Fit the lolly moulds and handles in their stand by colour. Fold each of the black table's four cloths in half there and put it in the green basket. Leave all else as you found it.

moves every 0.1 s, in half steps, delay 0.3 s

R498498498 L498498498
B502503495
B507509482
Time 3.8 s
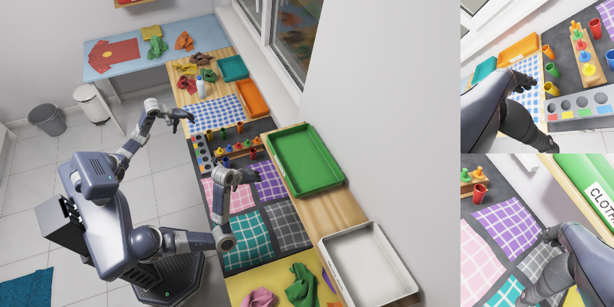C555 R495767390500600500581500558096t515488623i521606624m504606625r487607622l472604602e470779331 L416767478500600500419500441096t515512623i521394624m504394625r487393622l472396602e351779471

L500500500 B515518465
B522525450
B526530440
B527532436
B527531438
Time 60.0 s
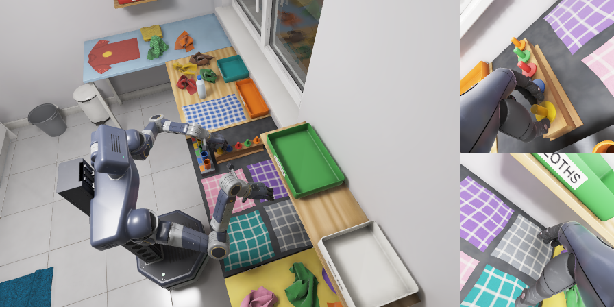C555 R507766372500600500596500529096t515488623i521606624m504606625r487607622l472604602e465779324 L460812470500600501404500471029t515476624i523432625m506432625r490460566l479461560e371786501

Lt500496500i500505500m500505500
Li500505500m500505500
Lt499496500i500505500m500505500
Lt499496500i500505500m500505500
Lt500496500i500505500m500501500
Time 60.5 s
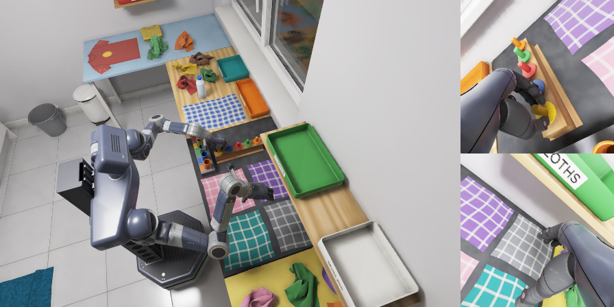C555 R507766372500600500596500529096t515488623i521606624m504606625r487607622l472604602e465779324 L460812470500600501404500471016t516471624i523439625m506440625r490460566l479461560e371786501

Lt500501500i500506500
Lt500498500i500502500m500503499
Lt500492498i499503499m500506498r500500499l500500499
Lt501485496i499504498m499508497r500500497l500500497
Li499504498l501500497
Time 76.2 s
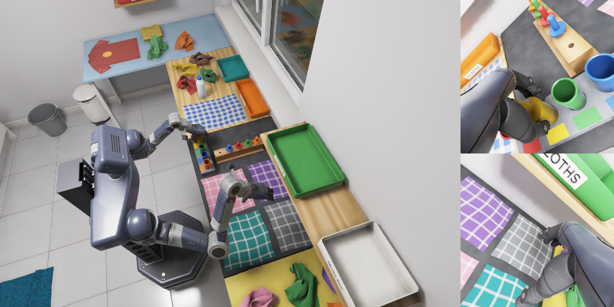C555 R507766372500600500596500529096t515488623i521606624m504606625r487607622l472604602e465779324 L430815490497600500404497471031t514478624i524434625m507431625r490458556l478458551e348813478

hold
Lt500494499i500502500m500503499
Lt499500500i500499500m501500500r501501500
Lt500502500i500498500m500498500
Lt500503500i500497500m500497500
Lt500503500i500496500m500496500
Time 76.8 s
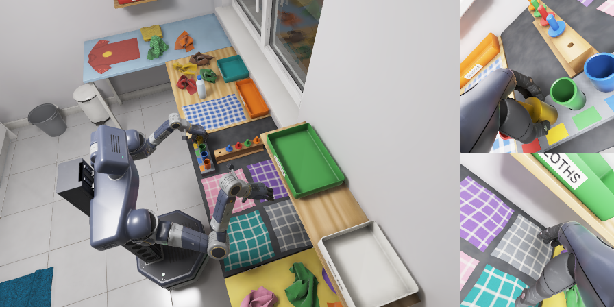C555 R507766372500600500596500529096t515488623i521606624m504606625r487607622l472604602e465779324 L430815489497600500404497471031t514479624i524434625m506431625r490457556l478458551e348813478

Lt500507500i500490500m500492500r500501502l500501501
Lt501514500i500482500m500484500r499501502l501502505
Li500483500r499501506l500501504
Lt501508500r499501504l501502504
Ll500501504
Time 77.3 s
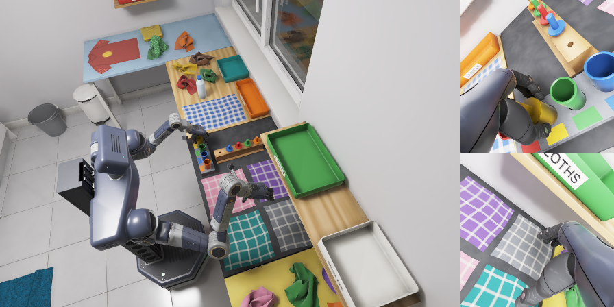C555 R507766372500600500596500529096t515488623i521606624m504606625r487607622l472604602e465779324 L430816490496600500404497471041t514483624i524429625m506426625r491458557l478459551e348814478

Lr500500502l501501504
Lr500500502
Lr500500502
Lr500500502l500500501
Lr500500502
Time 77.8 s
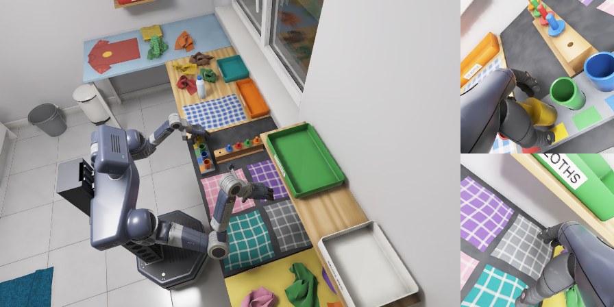C555 R507766372500600500596500529096t515488623i521606624m504606625r487607622l472604602e465779324 L430816489496600500404497471068t515495624i524412625m506412625r490460562l479461558e348814478

Lr500500502
hold
L498488498
L498470498
L500452500
L498438500
L498430498e521448557
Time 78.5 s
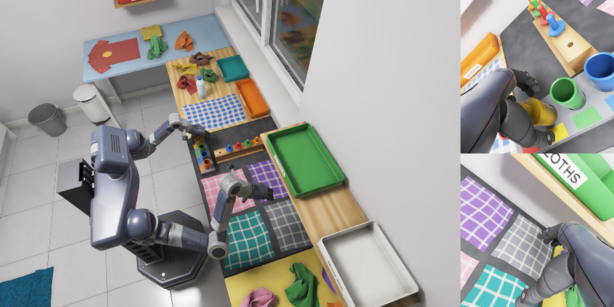C555 R507766372500600500596500529096t515488623i521606624m504606625r487607622l472604602e465779324 L430815489496600500404497471068t515495624i524412625m506412625r490460566l479461560e349813478

L498428498e511430562
L514436493t500497500i499503500m500501500e509420562
L541454484t500493500i499505500m500503500r500500499l500499499e523422557
L565476477500500498500t500495500i500506500m500505500r500501500l501500500e550444540
L581494470t500499500i500501500m500501500r500500501e567470523
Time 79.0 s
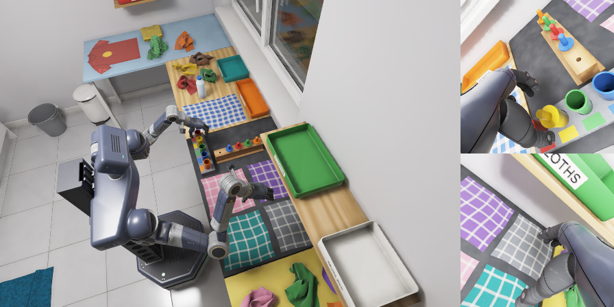C555 R507766372500600500596500529096t515488623i521606624m504606625r487607622l472604602e465779324 L431797489496600500404497471068t515495624i524412625m506412625r490460566l479461560e353796495

L589504468500500496500t500496500i500503500m500502500r500500499
L589506468t500497500i500504500m500503500r500499500
L589506468t500495500i500506500m500510500
L589506468500500496500t500496500i500505500m500505500r500500501
L581514470t500496500i500505500m500504500e566488489
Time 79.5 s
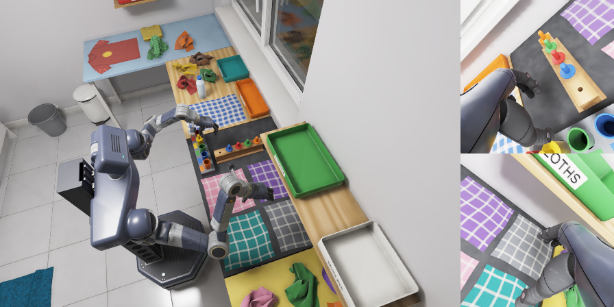C555 R507767372500600500596500529096t515488623i521606624m504606625r487607622l472604602e465779324 L451793483498600500404498471057t515489624i524418625m506416625r490460566l479461560e371786501

L569526475t500496500i500505500m500504500e549496488
L547538484t500496500
L520546491t500496500i500503500m500504500
L502550498t500499500i500499500m500499500
L498550500t500496499i500502500m500501500r500500499l500500499
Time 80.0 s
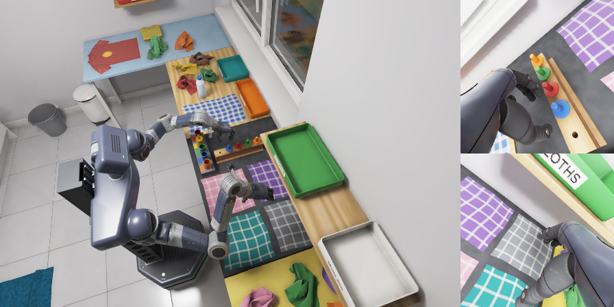C555 R507767372500600500596500529096t515488623i521606624m504606625r487607622l472604602e465779324 L473798475499600500404499471043t515483624i524426625m506425625r490460566l479461560e387784499

L498546500502500498500t500498500i500501500r500500499l499500500
L498540498t500497500i500501500e486520493
L498526498t500493500i500502500m500503500r500500498l500499498
L498510500t500499500i500500501m500500501r500500501l501500500
L498502500t499501500r500500501
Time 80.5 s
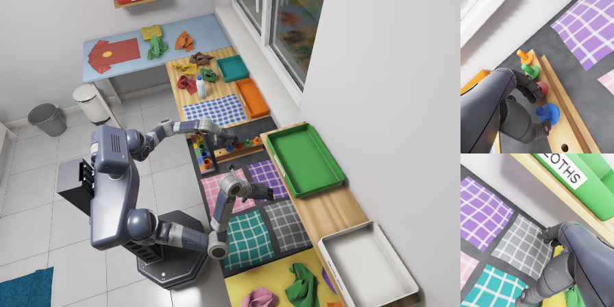C555 R507766372500600500596500529096t515488623i521606624m504606625r487607622l472604602e465779324 L474810475500600500404500471036t515479624i524428625m506427625r490460566l479461559e384791496

Li500499500m500499500
Lt500502500
Lt500496500i500506500m500506500
Li500505500m500505500
Li500505500m500505500
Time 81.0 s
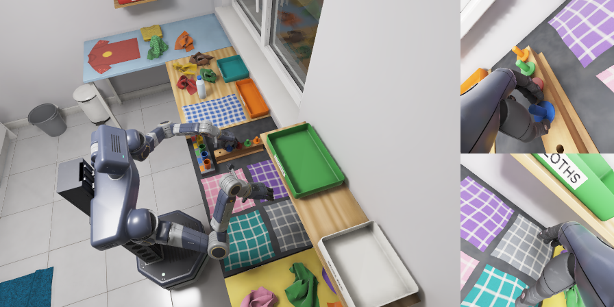C555 R507766372500600500596500529096t515488623i521606624m504606625r487607622l472604602e465779324 L474814475500600500404500471035t515478624i524428626m506428625r490460566l479461559e382793495

Lt500496500i500506500m500505500
Lt500496500m500505500
Li500506500m500505500
Lt500496500i500506500m500505500
Lt500496500i500506500m500505500
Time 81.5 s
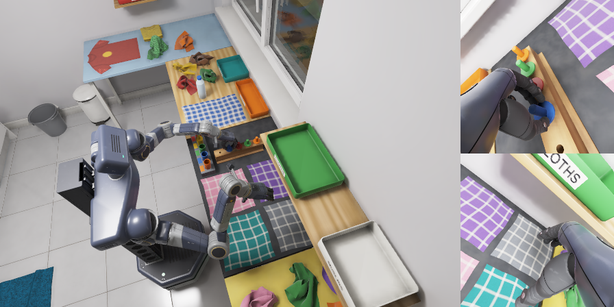C555 R507766372500600500596500529096t515488623i521606624m504606625r487607622l472604602e465779324 L474814475500600500404500471022t515473624i524436626m506435625r490460566l479461559e382793495

Lt500496500i500506500m500505500
Lt500496500i500506500m500505500
Lt500499500i500505500m500501500
Lt500495498i499502498m500502498r500500499
Lt501490497i499503498m500504497r500500497l500500498
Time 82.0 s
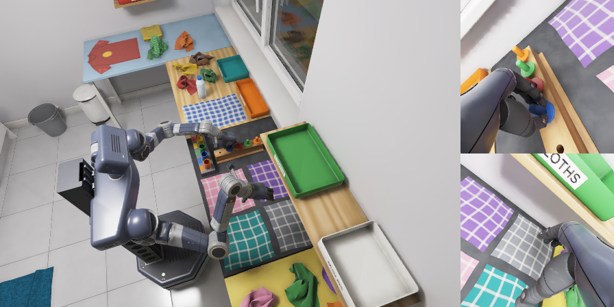C555 R507766372500600500596500529096t515488623i521606624m504606625r487607622l472604602e465779324 L474814475500600500404500471010t515468625i524444626m506441626r490460566l479461559e382793495

Li499502498l501500497
Lt501493498m500503499r500500497
Lr500500497l501499497
Lr500500497
Lm500504498r500500497l500500498
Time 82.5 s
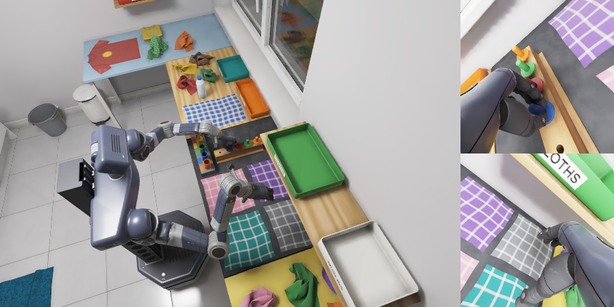C555 R507766372500600500596500529096t515488623i521606624m504606625r487607622l472604602e465779324 L474814475500600500404500471008t516467624i524445625m506442625r490460563l479461557e382793495

Lr500499497l500500498
L498490498
L498476498
L498464498t500494499r499499499l500499499
L498454498
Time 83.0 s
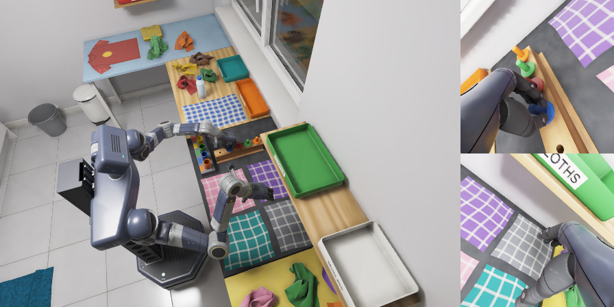C555 R507766372500600500596500529096t515488623i521606624m504606625r487607622l472604602e465779324 L474814475500600500404500471008t516467624i524445625m507442625r490460559l479461554e382793495

L498442498
L498434498e523458513
L492430496e519456515
L478430493e511462513
L455444484e496476510
